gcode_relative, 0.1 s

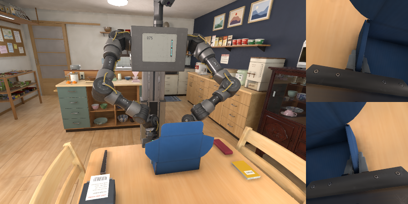R 474 -75 742, 51 3 -86, 4 -100 -1, 10. L 465 150 732, 48 3 -88, 5 -100 0, 9. Base. Camera 1139 -186 1290, -94 14 -31, 14 99 2

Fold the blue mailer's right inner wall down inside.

T1 G91 G1 X0.7 Y0.0 Z-3.1 A-0.2 B0.1 C-0.2 S7.4
T2 G91 G1 X0.0 Y0.0 Z0.0 A0.0 B0.0 C0.0 S0.0
